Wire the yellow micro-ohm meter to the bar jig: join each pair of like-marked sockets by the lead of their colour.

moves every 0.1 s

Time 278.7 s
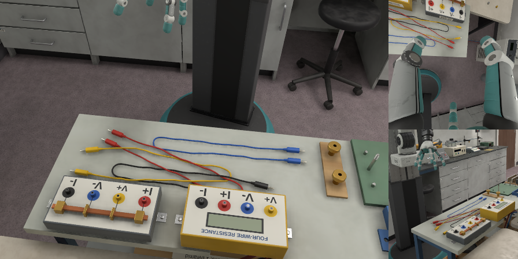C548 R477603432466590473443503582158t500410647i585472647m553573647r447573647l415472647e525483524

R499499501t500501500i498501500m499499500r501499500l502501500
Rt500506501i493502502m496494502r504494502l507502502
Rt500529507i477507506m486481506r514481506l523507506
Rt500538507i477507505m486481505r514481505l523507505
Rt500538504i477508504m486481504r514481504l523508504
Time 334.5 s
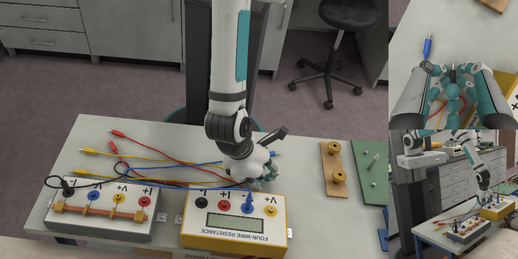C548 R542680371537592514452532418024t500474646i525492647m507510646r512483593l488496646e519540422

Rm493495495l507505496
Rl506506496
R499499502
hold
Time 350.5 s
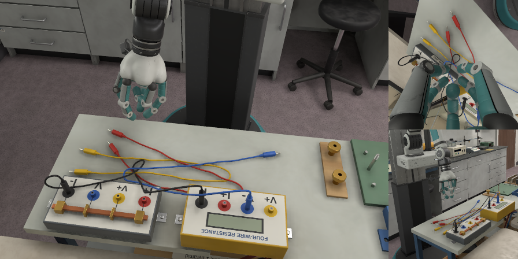C548 R470645392481595475593508463028t500474646i525491647m511515647r512483593l482494646e501499458

R477509517515490508500
R478512517515490508500
R479514517515490507500
R480515516515491507500
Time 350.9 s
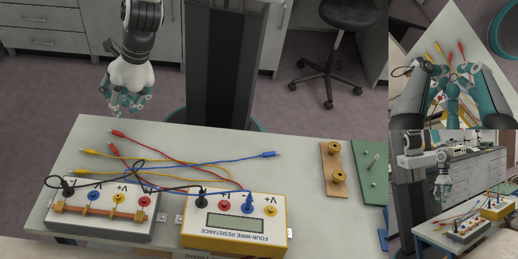C548 R461651400473596493595525481028t500474646i525491647m511515647r512483593l482494646e498503453

R482516514516491507500
R484517512516491507500
R487520511516491507500
R490523509515491506500
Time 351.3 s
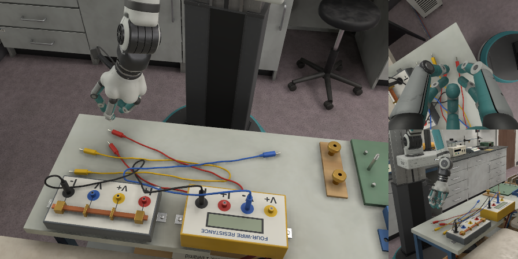C548 R454658405464592511593536501028t500474646i525491647m511515647r512483593l482494646e495511445

R495526505513492505500
R498525502511493504500
R500521501508494503500
R501514501505496502500
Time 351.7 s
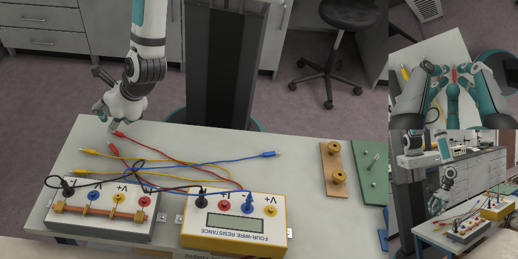C548 R452669407457587522590540518028t500474646i525491647m511515647r512483593l482494646e495523436

R500506501
hold
hold
R500499501
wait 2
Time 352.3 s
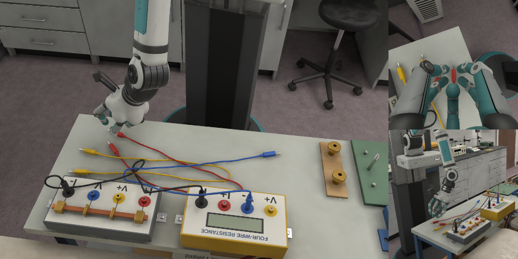C548 R452670407456587523589541520028t500474646i525491647m511515647r512483593l482494646e495524434

R500507501500499499500
R499515502
R499519502500499500500
R499517502
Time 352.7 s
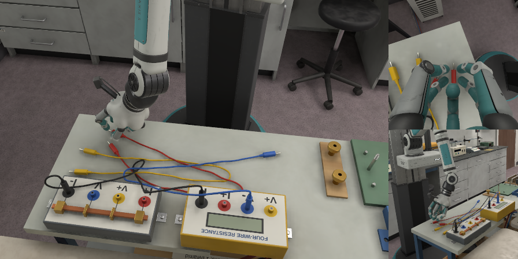C548 R452677407456587523589540521028t500474646i525491647m511515647r512483593l482494646e494528432

R500514502500499500500
R500510502
R500505501
hold
R499501501m499502500l499501501
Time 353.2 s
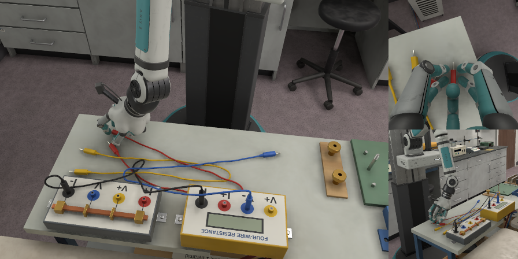C548 R452680407456587523589540522027t500474646i525491647m511513646r512483593l484494646e493532430

Rm498504501l498501502
Rm492494499l509505499
Rm489489494l513506495
Rl512506494
Rm494496496l507505496
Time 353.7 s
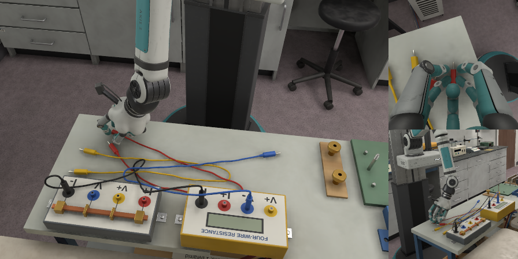C548 R452681407456587523589540522024t500474646i525491647m508509646r512483593l489495646e493532430

Rm493497496l506506496
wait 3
Rm494496497
hold
hold
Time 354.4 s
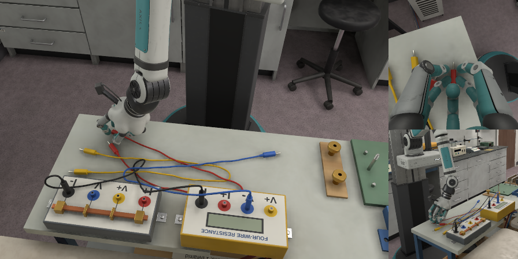C548 R452681407456587523589540522024t500474646i525491647m508510646r512483593l489496646e493532430

Rm489486490l518506488
Rm489486489
Rl517507488
Rm487489490l515509489
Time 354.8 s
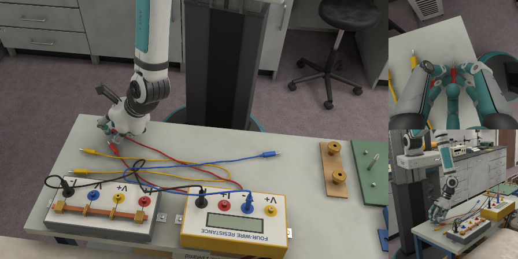C548 R452681407456587523589540522023t500474646i525491647m509507645r512483593l492494645e493532430

Rl514510489
hold
hold
hold
hold
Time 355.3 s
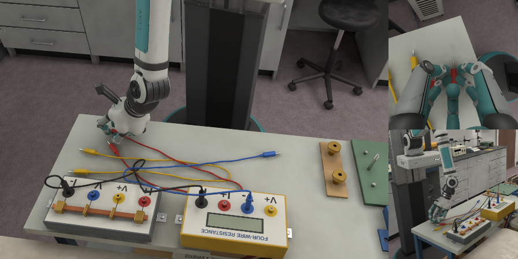C548 R452681407456587523589540522023t500474646i525491647m509507645r512483593l492494645e493532430

R500485501497501500500
R500470501494503499500
R502459500490506497500
R506457497487508496500
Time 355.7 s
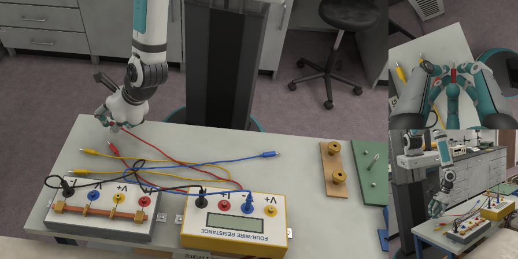C548 R452670407458589517591540514023t500474646i525491647m509507645r512483593l491494645e494522436

R511461493485508495500
R516470490485508494500
R519477487485508493500
R520480485485508493500
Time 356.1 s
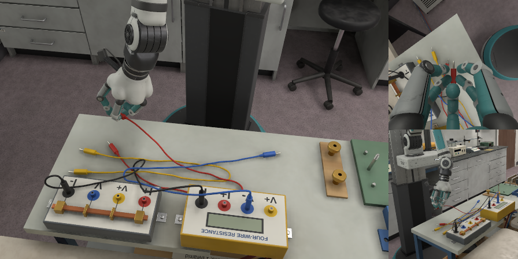C548 R459657402467594501594533495023t500474646i525491647m509507645r512483593l492494645e498508447

R522481484485508492500
R524482483485508492500
R524483482485509492500
R525486483486509491500
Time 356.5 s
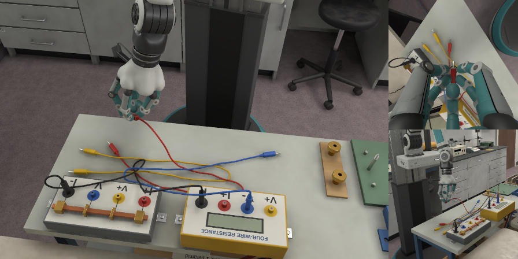C548 R469649394476596484595520477023t500474646i525491647m509507645r512483593l492494645e502502453

R526489482486508491500
R525492482486508491500
R521495485485507490500
R517498490484506490500
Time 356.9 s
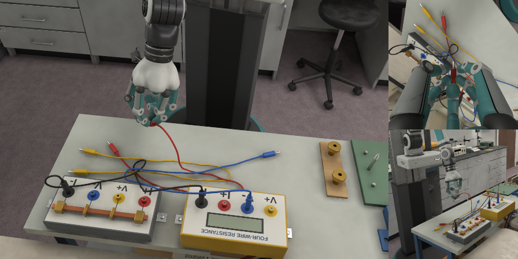C548 R480646385486593466593501463023t500474646i525491647m509507645r512483593l492494645e504499456

R518499489484506491500
R524500484485507490500
R530500479486508490500
R534500477487509489500
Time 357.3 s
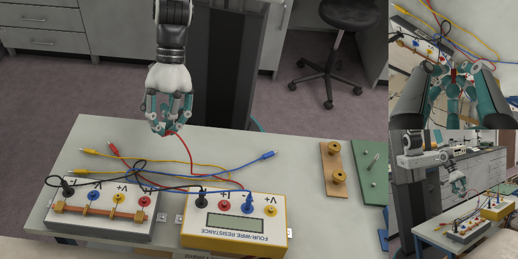C548 R490645377493585447587479456023t500474646i525491647m509507645r512483593l492494645e506501453

R535498476487509489500
R535496475486509490500
R534494476485508491500
R533493477484507491500
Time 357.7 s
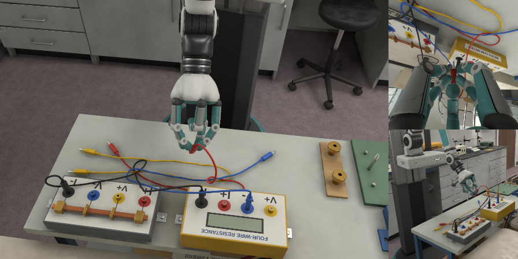C548 R505644366497573432576458451023t500474646i525491647m509507645r512483593l492494645e512504448

R533491477484507491500
R532492477484507491500
R530496476484508492500
R524503477485508492500
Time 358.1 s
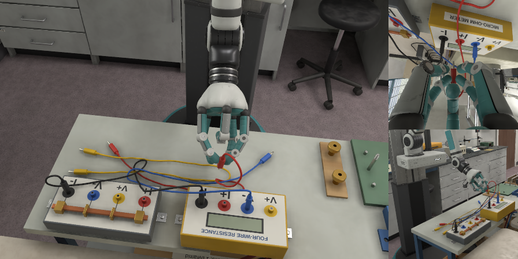C548 R519641354496556417564438455023t500474646i525491647m509507645r512483593l492494645e521510441

R513515481489508494500
R501525487492508496500
R495525492495506498500
R494519496497504499500
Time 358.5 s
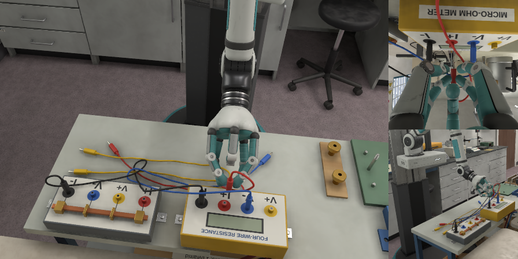C548 R521650347490546412555429457023t500474646i525491647m509507645r512483593l492494645e525523431

R496509499499502499500
hold
hold
hold
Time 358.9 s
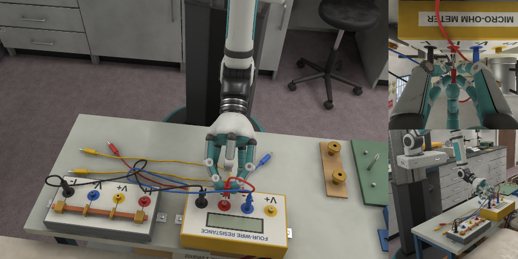C548 R521652347489545411554428456023t500474646i525491647m509507645r512483593l492494645e525526429

R499501501
R499503501
R499504502
R500504502
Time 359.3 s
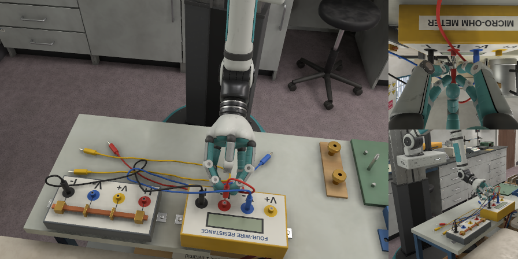C548 R520654347489545411554428456023t500474646i525491647m509507645r512483593l492494645e525527429

R500505501
R499505501
R499504501
R499503501
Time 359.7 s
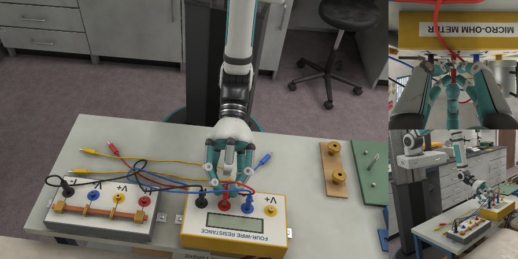C548 R520656347489545412554428456023t500474646i525492647m509507645r512483593l492494645e525529428

R500504501
R499504501
R499504502
R499505503
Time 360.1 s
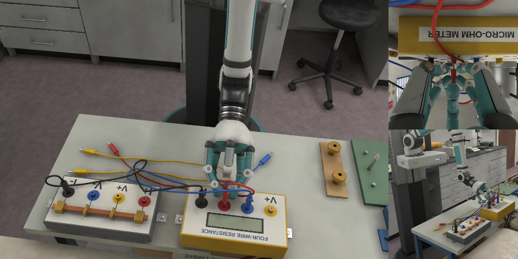C548 R520658347489545411554428457023t500474646i525492647m508508646r512483593l491495645e525531427

R500506503
R500506502
R499506502
R499504501
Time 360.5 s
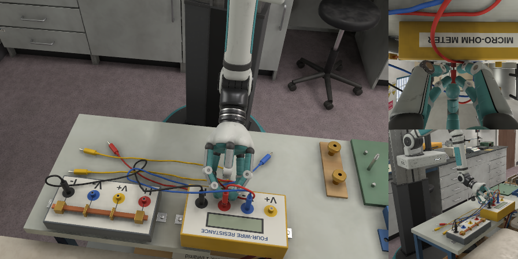C548 R520660347489545411554428457023t500474646i525492647m507510646r512483593l490497645e526533426

R499503502
hold
hold
Rm494493495l509504494
Rm506508500l491497500
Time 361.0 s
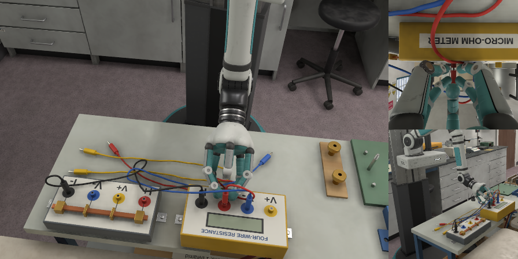C548 R520660347489545411554428457024t500474646i525492647m507510646r512483593l489497645e526533426

hold
Rm507507500l491496500
Rm505506500l491496500
Ri502497500m501501500l496499500
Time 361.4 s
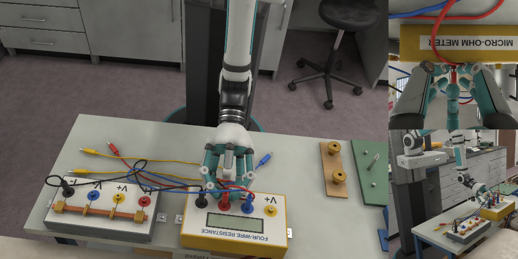C548 R520661347489545411554428456030t500474646i524493646m513518646r512483593l480494645e526533425

Ri501498500m499499500l499500500
Rm498498501l502501501
hold
Ri501499501
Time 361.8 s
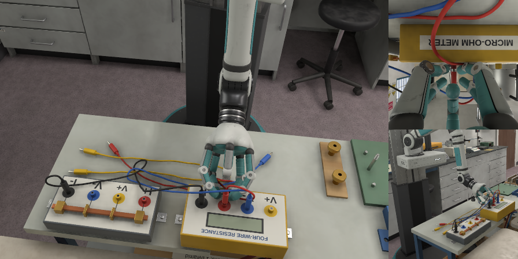C548 R520661347489545411554428456030t500474646i524493646m512517646r512483593l479494646e526533425

hold
hold
R500493500501501500500
R500486498502501500500
R500483497503500500500l501500501
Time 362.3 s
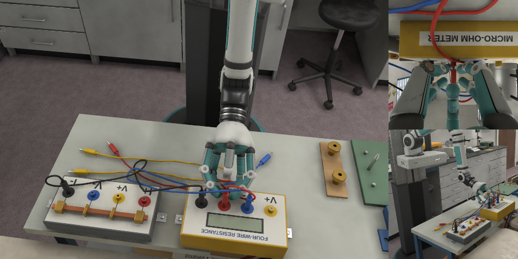C548 R521658347488547412554429455029t500474646i525492647m512517646r512483593l480494646e526530427

R499486498503500499500
hold
hold
R500499501
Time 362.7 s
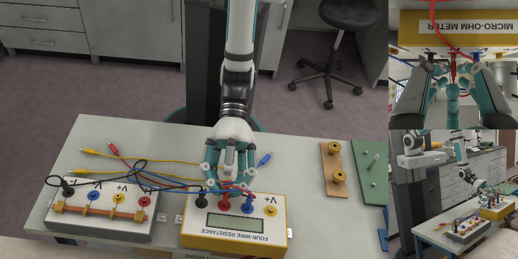C548 R520655346488549414553429453029t500474646i525492647m512517646r512483593l481494647e525527429

R500498501
Rm495492500l509503500
Rm490486492l517505491
Rm489485491l518506490
Rm489484488l519506488
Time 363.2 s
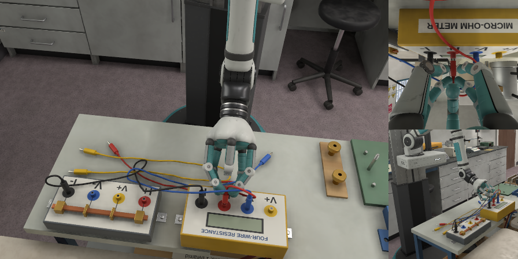C548 R521655346488549414553429453022t500474646i525492647m506507643r512483593l492497643e526526429

Rm489485487l517506487
Rm488486487l517507487
hold
Rl515508487
Rm488488487
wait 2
R499503502
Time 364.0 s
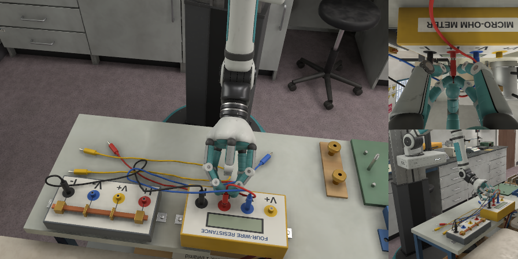C548 R521655346488549413553429453021t500474646i525492647m506506642r512483593l493496642e525526429

R499506503
R500510504
R500514504
R499516505
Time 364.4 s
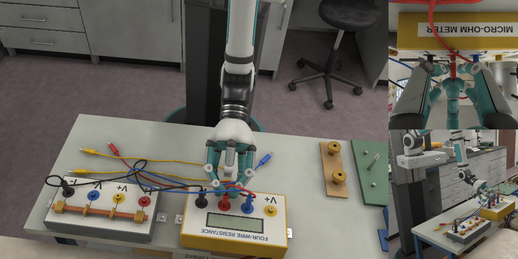C548 R521657346488548413553429454022t500474646i525492647m504509642r512483593l490501642e526529428

R499517505
R499514504
R500512504
R499503502
